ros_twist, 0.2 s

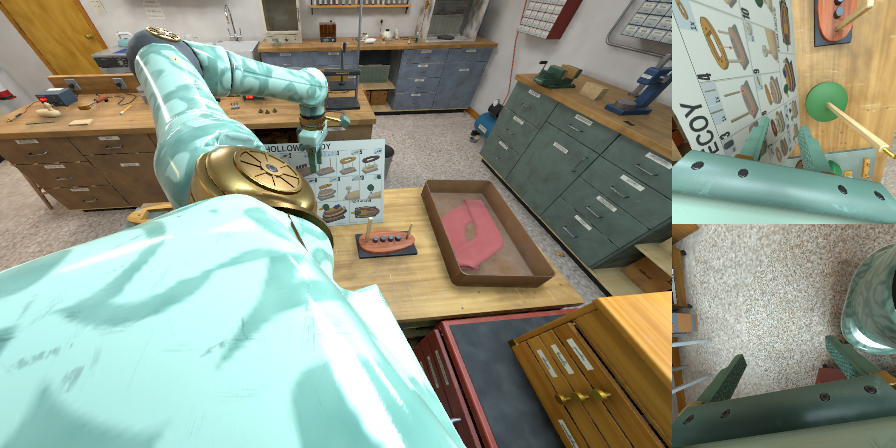R 16 -340 734, -37 -26 -89, 9 94 -31, 110. L 217 654 1088, 1 0 -100, -57 -82 0, 41. Base. Head 69 48. Camera 61 74 1484, 24 62 -75, 93 -36 0

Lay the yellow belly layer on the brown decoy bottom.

right_twist: {linear: {x: 0.000, y: 0.000, z: 0.000}, angular: {x: 0.00, y: 0.00, z: 0.00}}
right_gripper: {position: 0.110}
left_twist: {linear: {x: -0.045, y: 0.077, z: 0.001}, angular: {x: -0.01, y: 0.02, z: -0.08}}
left_gripper: {position: 0.041}
cmd_vel: {linear: {x: 0.000, y: 0.000}, angular: {z: 0.00}}
head: {pan: 0.00, tilt: 0.00}
